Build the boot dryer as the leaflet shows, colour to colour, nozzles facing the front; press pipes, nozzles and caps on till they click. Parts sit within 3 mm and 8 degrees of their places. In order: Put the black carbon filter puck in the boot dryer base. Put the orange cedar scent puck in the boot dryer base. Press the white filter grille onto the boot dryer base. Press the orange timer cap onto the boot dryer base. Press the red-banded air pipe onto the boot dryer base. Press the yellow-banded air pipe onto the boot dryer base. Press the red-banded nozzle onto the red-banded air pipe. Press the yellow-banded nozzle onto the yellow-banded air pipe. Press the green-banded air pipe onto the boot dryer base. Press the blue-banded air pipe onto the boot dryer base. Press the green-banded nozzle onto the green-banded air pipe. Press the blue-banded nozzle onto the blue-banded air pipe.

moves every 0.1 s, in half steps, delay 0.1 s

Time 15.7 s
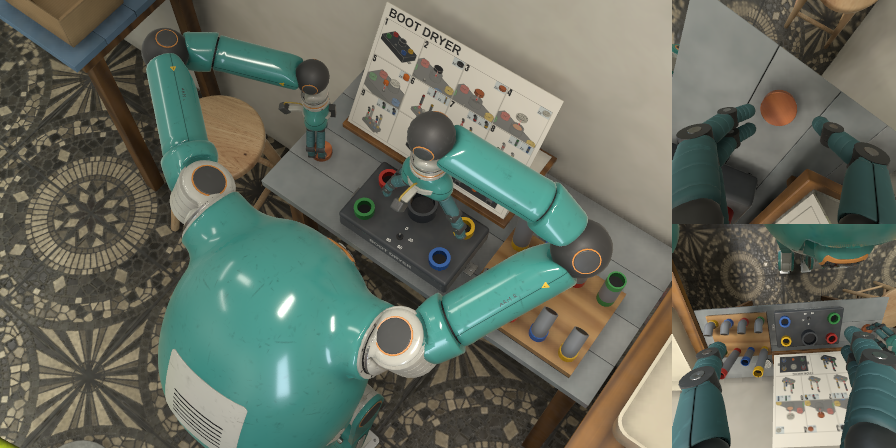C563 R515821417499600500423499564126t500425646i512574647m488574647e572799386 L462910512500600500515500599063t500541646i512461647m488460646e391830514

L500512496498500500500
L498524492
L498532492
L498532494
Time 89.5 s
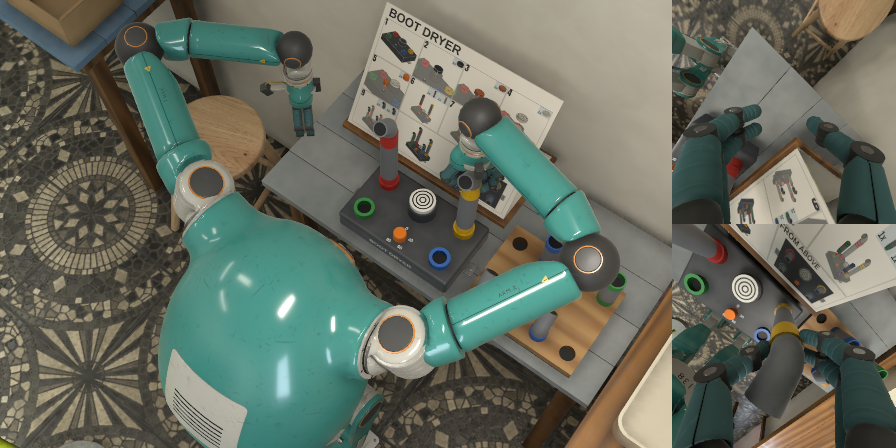C563 R540857449502600502599498510029t500478644i512524646m488523646e577808384 L456885509500600500498500600050t500534645i512467646m488467647e382819508

Rt500499500i500501500m500501500
R498498502t500498500i500502500m500502500
R496500502t500497500i500503500m500503500
R494500504t500492500i500508500m500508500
Rt500487501i500512500m500514500
Ri500509500m500514500
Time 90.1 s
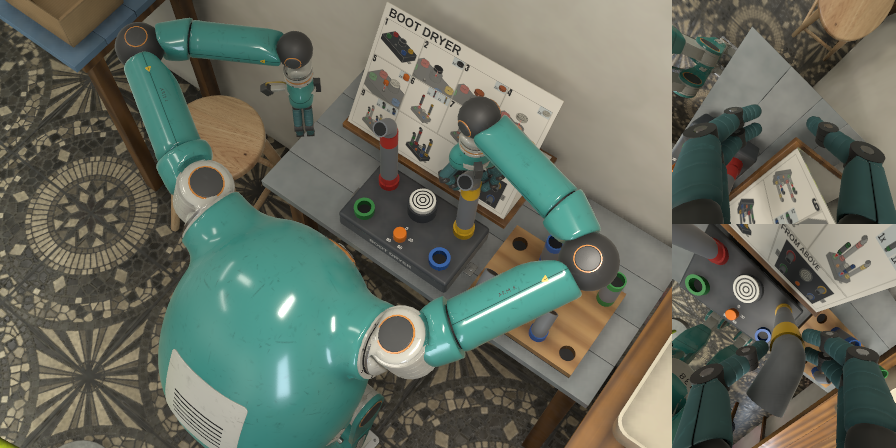C563 R539857449502600502599498510039t500473645i512529647m488528646e577808384 L456885509500600500498500600050t500534645i512467646m488467647e382819508

Rt500493501m500507500
Rt500497500m500501500
R500498500t500502500i500497500m500496500
R498480500m500495500
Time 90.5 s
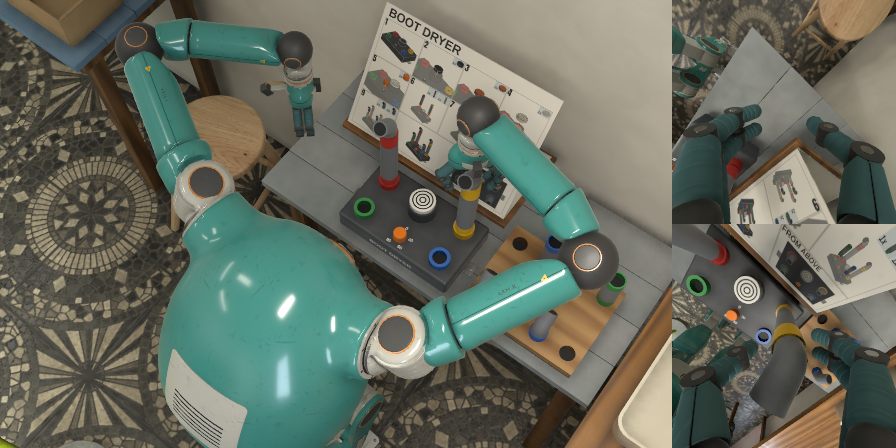C563 R539857449502600502599498510059t500462645i512537647m488539647e576808385 L456885509500600500498500600050t500534645i512467646m488467647e382819508

R498458500t500501500i500499500m500499500
R500430500t500509498i500493499m500494499e486466500
R502412500500496500500t500501500i500499500m500498500e482458498
R510414496500482500500t500508499i500494499m500493499
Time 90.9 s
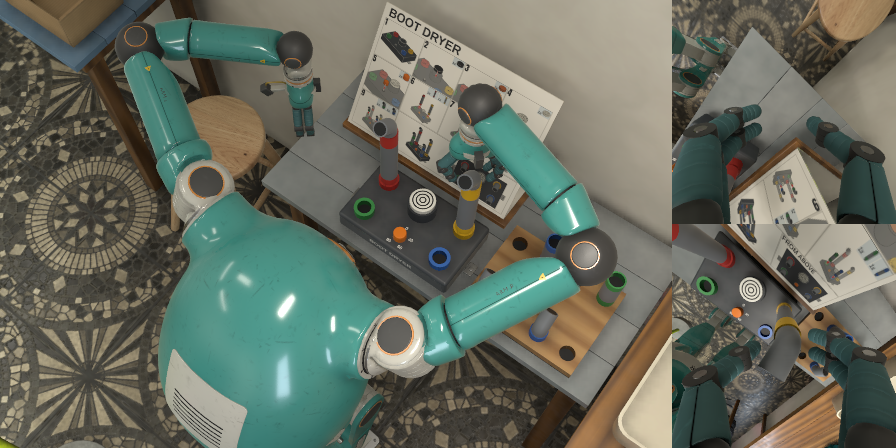C563 R539846449502600502599498511049t500468645i512533646m488534646e575804385 L456885509500600500498500600050t500534645i512467646m488467647e382819508

R524432488498468500500t500497501i500502501m500500501
R546458475498460500500
R565490465500456500500
R581518457500452500500i500501500m500501500
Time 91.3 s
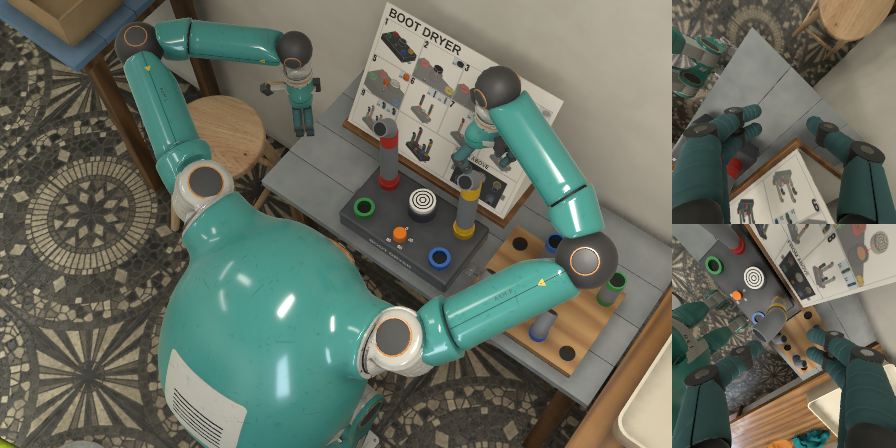C563 R546834446501600502594498534050t500466646i512533647m488533647e574800382 L456885509500600500498500600050t500534645i512467646m488467647e382819508

R585534452498446500500
R585544454498444500500
R581550457498444500500e517532434
R579554457498444500500e511526436
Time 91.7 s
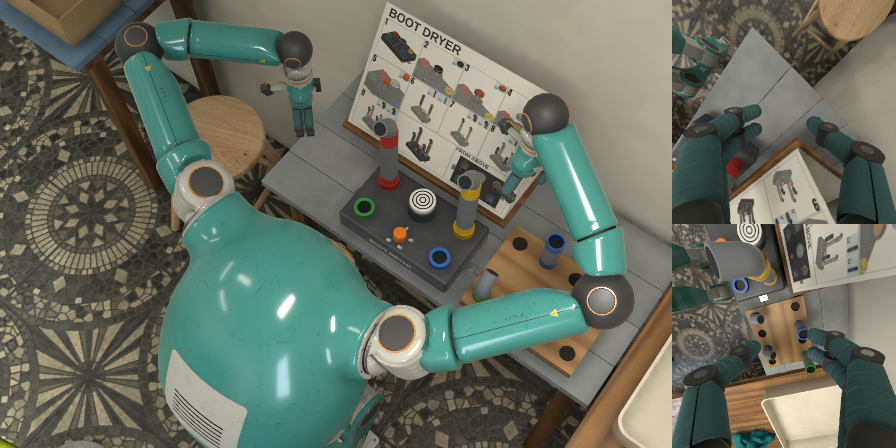C563 R564841436500600502574499568051t500465646i512534647m488534647e580807368 L456885509500600500498500600050t500534645i512467646m488467647e382819508

R579554457498446500500
R579556457500446500500
R579558459500444498500
R577560459498444498500
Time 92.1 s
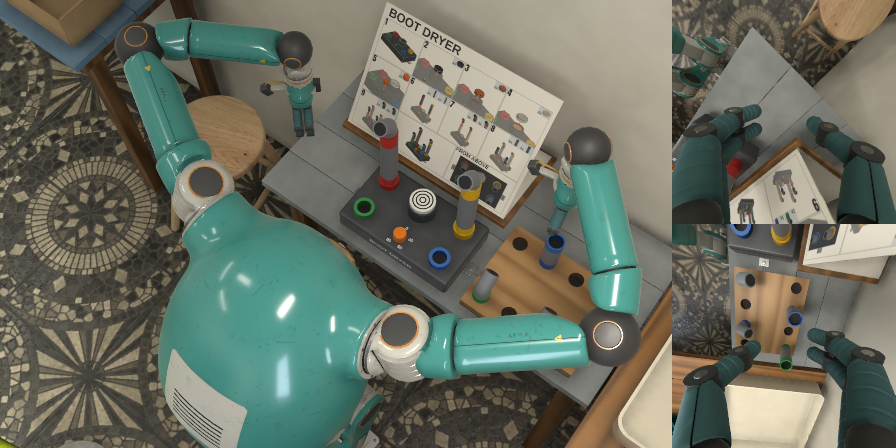C563 R581853426499600501541499591051t500465646i512534647m488534647e582813355 L456885509500600500498500600050t500534645i512467646m488467647e382819508

R577560459498444498500
R577560459500444500500
R575560459500444500500
R571562461500446498500
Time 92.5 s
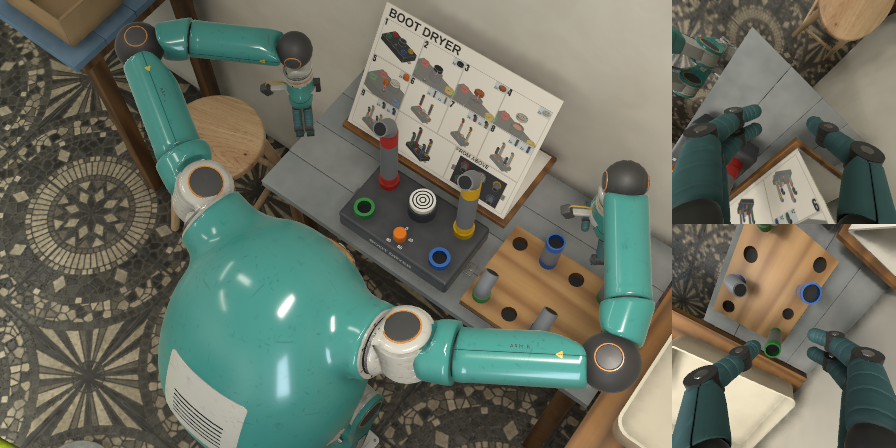C563 R598866417499600500502500600051t500465646i512534647m488534647e582818346 L456885509500600500498500600050t500534645i512467646m488467647e382819508

R565560463500450498500
R551548471500460498500
R536536481500470498500
R518526492498482498500
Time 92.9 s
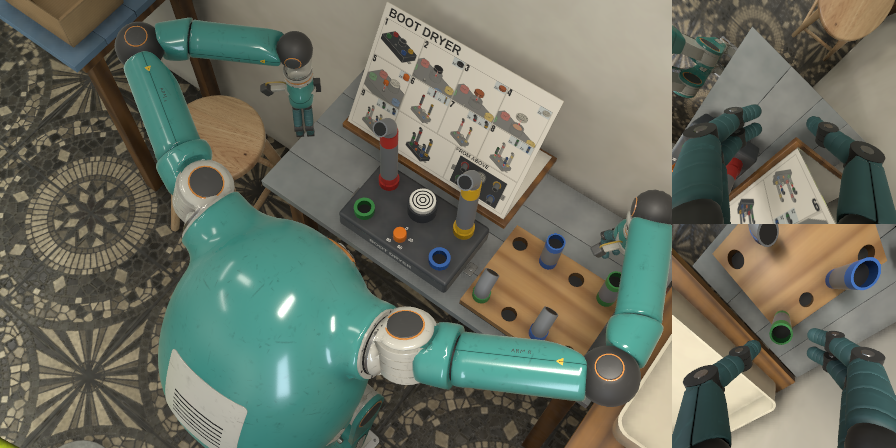C563 R611878410500600500469500595051t500465646i512534647m488534647e581822342 L456885509500600500498500600050t500534645i512467646m488467647e382819508

R506518498
R500512500500498500500
hold
R498502500
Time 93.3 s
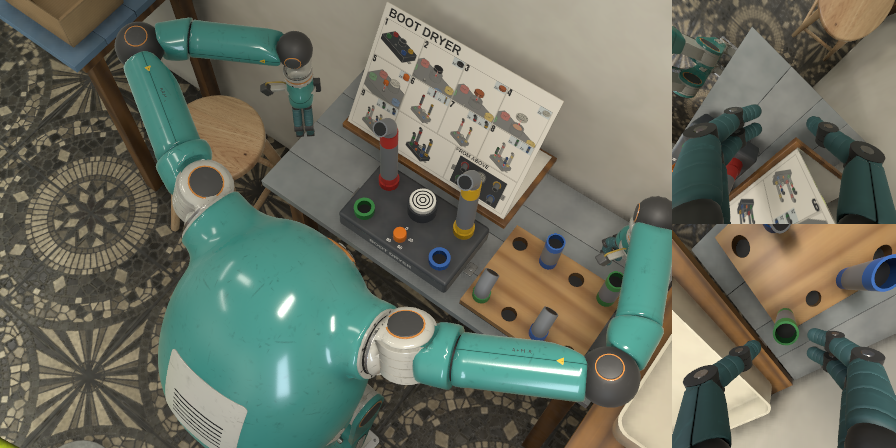C563 R612881409500600500463500593051t500465646i512534647m488534647e582823342 L456885509500600500498500600050t500534645i512467646m488467647e382819508

hold
hold
hold
R500520502e500500502
R502540504e502506504
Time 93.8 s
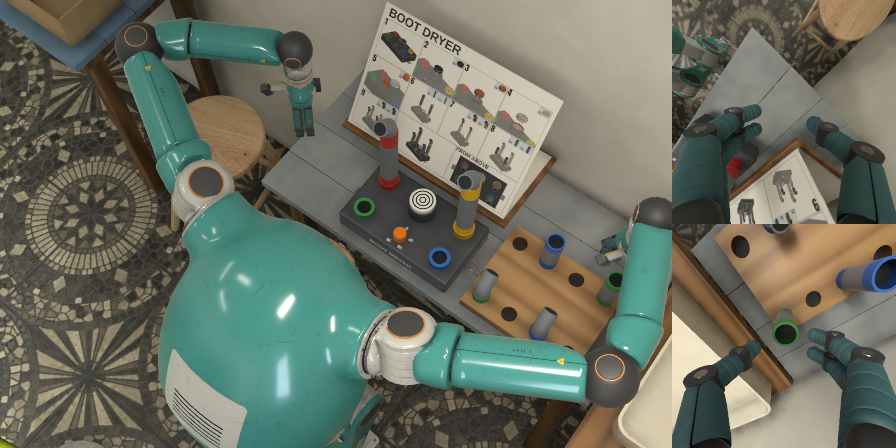C563 R612882410500600500464500593051t500465646i512534647m488534647e582823342 L456885509500600500498500600050t500534645i512467646m488467647e382819508

R500554502e502510502
R500558502t500504500i500495500m500495500
R500548500t500512500i500488500m500488500
R500532500502500500500t500512500i500488500m500488500
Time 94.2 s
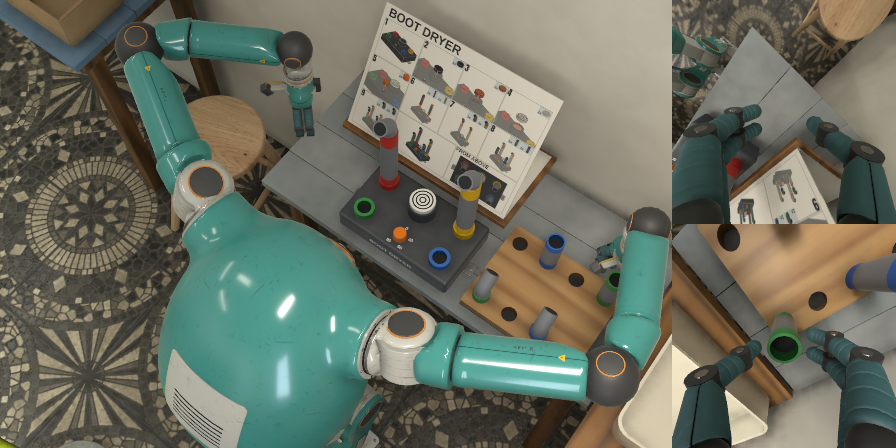C563 R612893410500600499464501593047t500467646i512531647m488531647e582825343 L456885509500600500498500600050t500534645i512467646m488467647e382819508

R500516500t500506500i500495500m500495500
Rt500511496i500491497m500491497
Rt500525489i500481493m500481493
Rt500536480i500472488m500471488
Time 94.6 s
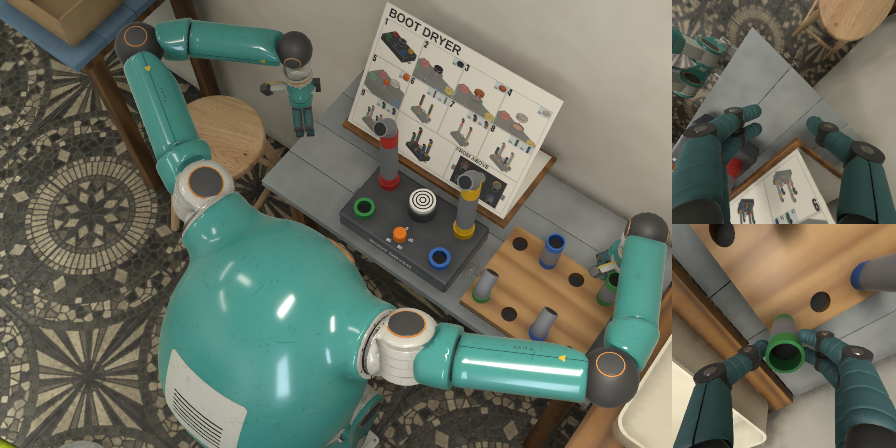C563 R612896410500600500464500593030t500476645i512523646m488523646e582826342 L456885509500600500498500600050t500534645i512467646m488467647e382819508

Ri500472488m500471488
Rt500535481i500471487m500470487
hold
Rt500534482
R500496500
R500478500
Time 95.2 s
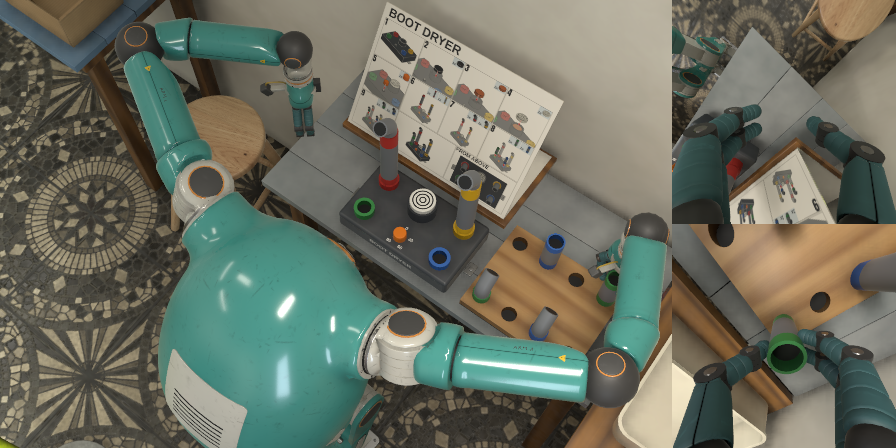C563 R612896410500600500464500593028t500478644i512523646m488523646e582826342 L456885509500600500498500600050t500534645i512467646m488467647e382819508

R498456500
R488432496
R474414494
R450416491
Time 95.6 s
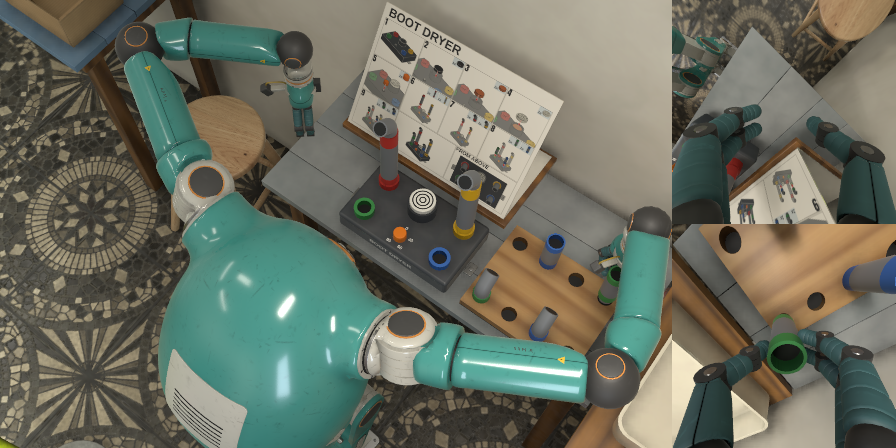C563 R611888410500600500464500593028t500478644i512523646m488523646e582824341 L456885509500600500498500600050t500534645i512467646m488467647e382819508

R428430489
R412446492
R402460496500500502500
R396472500
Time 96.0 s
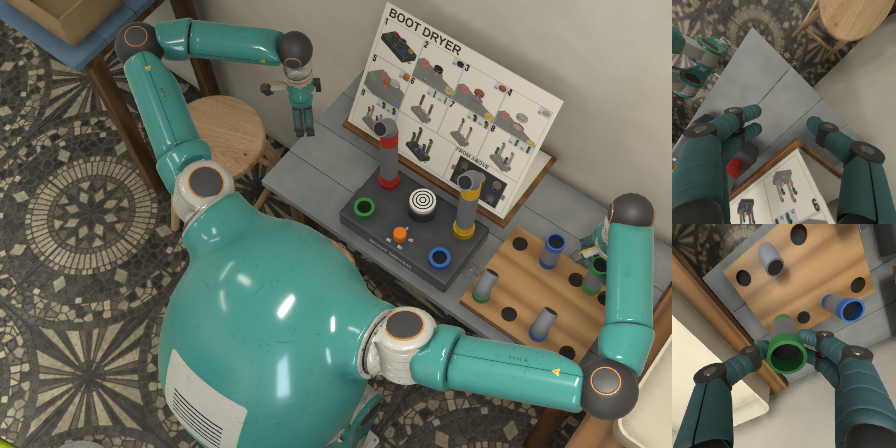C563 R597872408501600501464500593028t500478644i512523646m488523646e579818335 L456885509500600500498500600050t500534645i512467646m488467647e382819508

R394480504
R394486510
R394492514e506494520
R394494520e511492534
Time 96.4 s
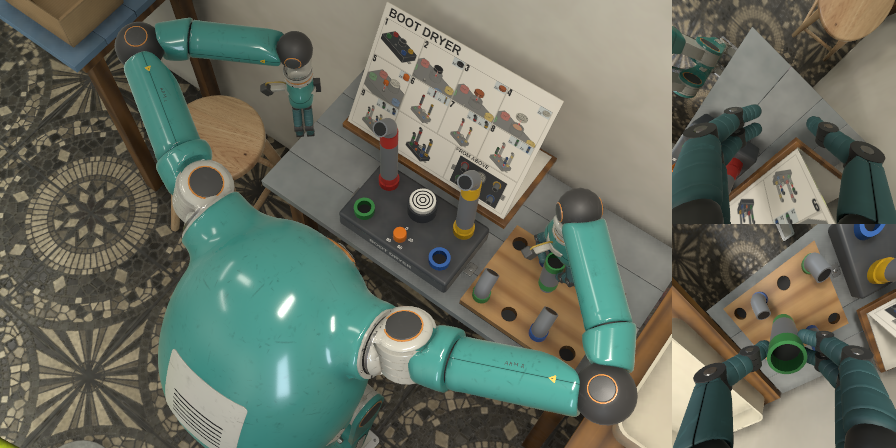C563 R574867409501600501464500593028t500478644i512523646m488523646e578816334 L456885509500600500498500600050t500534645i512467646m488467647e382819508

R394496524
R397500530
R399502536
R401502540502502502500
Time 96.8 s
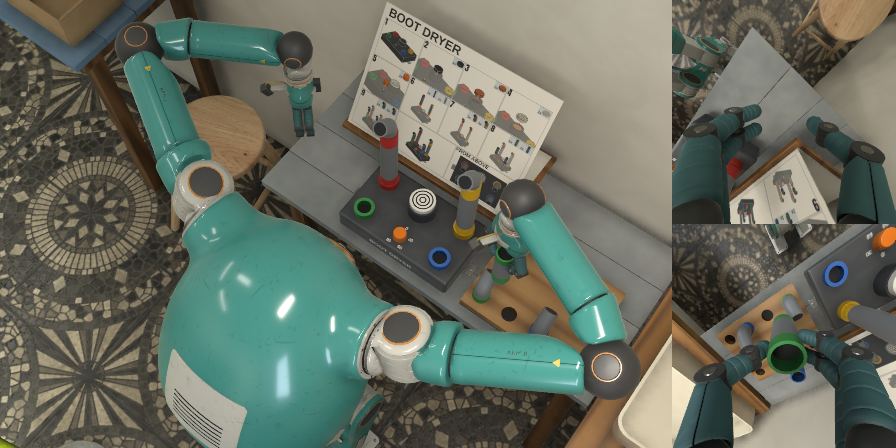C563 R552866414500600500463500593028t500478644i512523646m488523646e581815345 L456885509500600500498500600050t500534645i512467646m488467647e382819508

R403502544e506492604
R405504548
R407506552
R409508558
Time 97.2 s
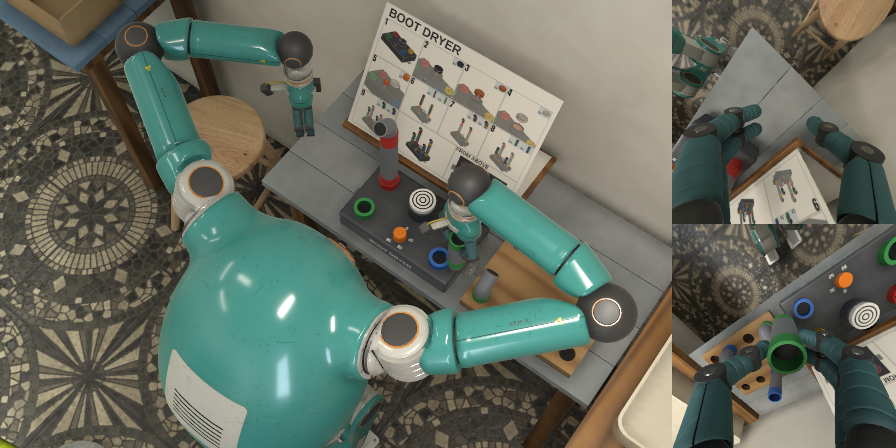C563 R530867423500600501464499593028t500478644i512523646m488523646e582814369 L456885509500600500498500600050t500534645i512467646m488467647e382819508

R413508562502500502500
R415508566
R417508567e450496605
R421510573e442494597
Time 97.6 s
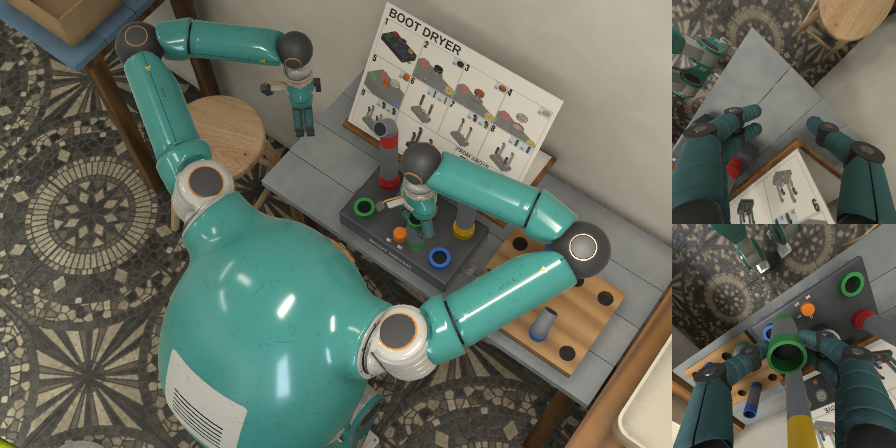C563 R511869436500600501464499593028t500478644i512523646m488523646e575815395 L456885509500600500498500600050t500534645i512467646m488467647e382819508

R425510575
R431512577
R439516575502500502500
R457516561
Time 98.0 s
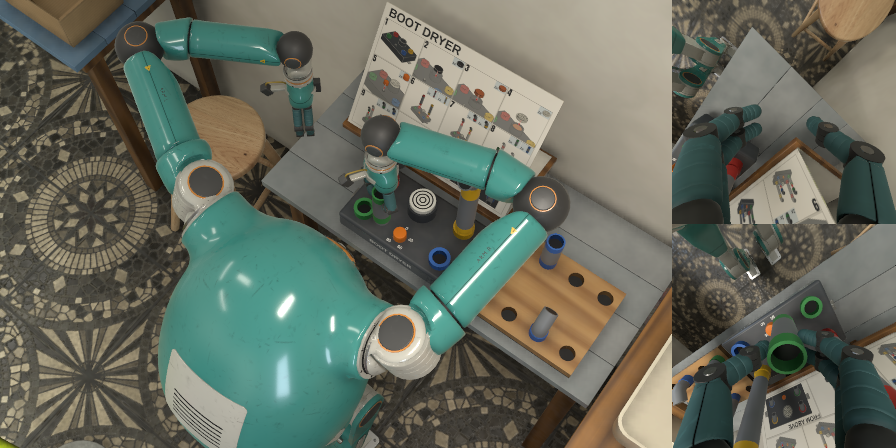C563 R495871452500600501464499593028t500478644i512523646m488523646e561814415 L456885509500600500498500600050t500534645i512467646m488467647e382819508

R473516540
R486516520
R496516506
R500512500
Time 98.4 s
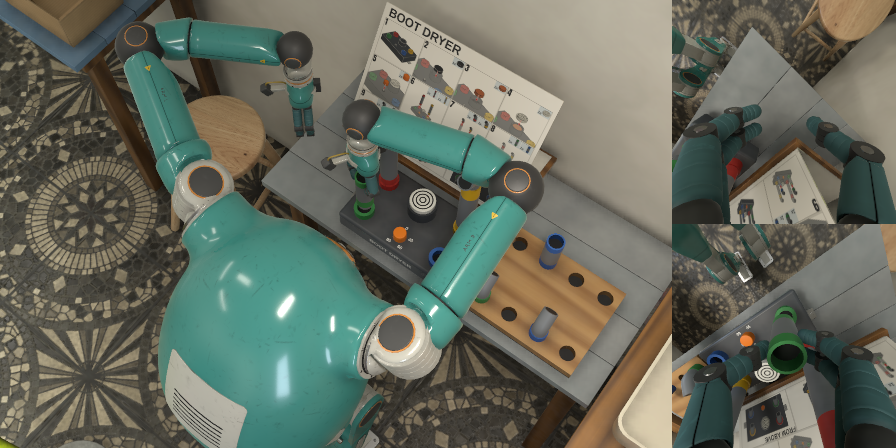C563 R488875462499600502464498593028t500478644i512523646m488523646e553817423 L456885509500600500498500600050t500534645i512467646m488467647e382819508

R502506500
hold
hold
hold
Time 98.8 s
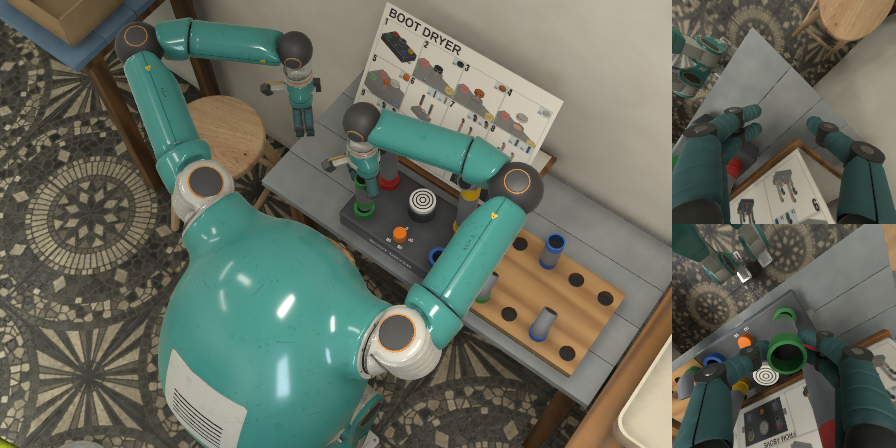C563 R488877462499600502464497593028t500478644i512523646m488523646e553818423 L456885509500600500498500600050t500534645i512467646m488467647e382819508

R498508502502500500500
R496516504
R496518502
R498516502
R500520500
